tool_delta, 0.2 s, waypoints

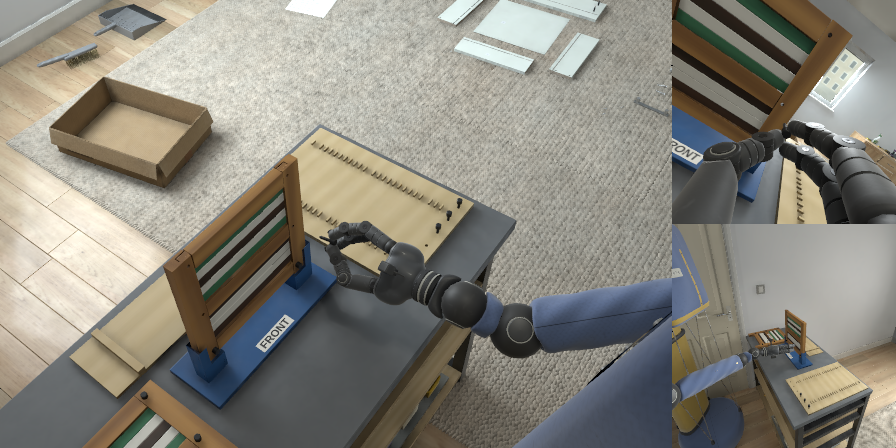R -20 1005 798, -80 13 59, 46 -50 73, 0, tips 0 -11 176, 15 14 179, -15 4 176. Base. Camera 1189, -2 76 65, 100 2 0

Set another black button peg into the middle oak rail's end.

R515489511487505509500t500507497i500487495m500499500 B500500500
